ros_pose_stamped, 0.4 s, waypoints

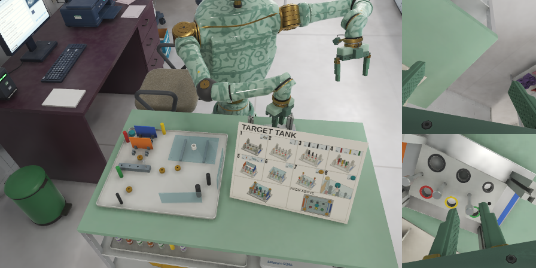R 487 53 103, 0 0 -100, -41 91 1, 27. L 428 378 231, 38 0 -92, 0 100 0, 110. Base. Camera 1342 -380 1056, -68 9 -73, 21 97 -8
right_pose: {position: {x: 0.4874, y: 0.0528, z: 0.1027}, orientation: {x: 0.209, y: -0.978, z: -0.003, w: 0.001}}
right_gripper: {position: 0.0268}
left_pose: {position: {x: 0.4280, y: 0.3784, z: 0.2309}, orientation: {x: -0.002, y: 0.981, z: -0.002, w: 0.196}}
left_gripper: {position: 0.1100}
base: {forward: 0.0000, left: 0.0000, turn_left: 0.000}

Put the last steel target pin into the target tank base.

right_pose: {position: {x: 0.4875, y: 0.0099, z: 0.1351}, orientation: {x: 0.209, y: -0.978, z: -0.003, w: 0.002}}
right_gripper: {position: 0.0267}
